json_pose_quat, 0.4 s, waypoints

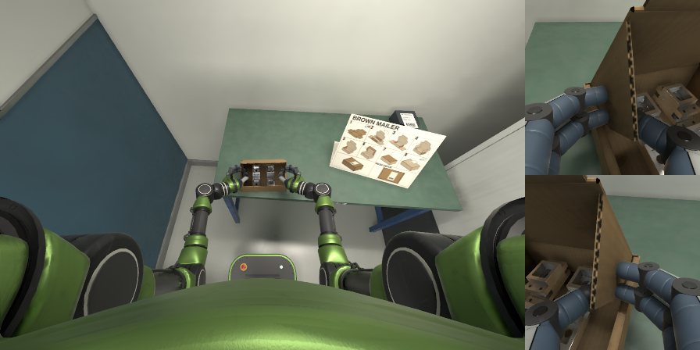R 566 -110 110, 86 33 -38, 36 -93 0, 0, tips 0 -6 142, 12 11 143, -12 8 145. L 564 103 110, 87 -32 -38, -35 -94 -1, 0, tips 0 6 141, 12 -12 144, -12 -9 144. Base. Head 0 62. Camera 94 0 937, 47 0 -88, 0 -100 0
{"right": {"position": [0.566, -0.110, 0.110], "rotation": [0.100, -0.816, -0.153, -0.548], "gripper": 0.000, "thumb": [0.000, -0.006, 0.142], "index": [0.012, 0.011, 0.143], "middle": [-0.012, 0.008, 0.145]}, "left": {"position": [0.564, 0.103, 0.110], "rotation": [0.098, 0.816, -0.150, 0.549], "gripper": 0.000, "thumb": [0.000, 0.006, 0.141], "index": [0.012, -0.012, 0.144], "middle": [-0.012, -0.009, 0.144]}, "base": [0.000, 0.000, 0.000], "head": [0.001, 1.082]}

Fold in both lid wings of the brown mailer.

{"right": {"position": [0.567, -0.107, 0.107], "rotation": [0.104, -0.819, -0.159, -0.542], "gripper": 0.004, "thumb": [0.000, -0.010, 0.142], "index": [0.012, 0.014, 0.144], "middle": [-0.012, 0.011, 0.145]}, "left": {"position": [0.566, 0.099, 0.106], "rotation": [0.103, 0.819, -0.156, 0.543], "thumb": [0.000, -0.012, 0.131], "index": [0.012, 0.007, 0.136], "middle": [-0.012, 0.008, 0.136]}}
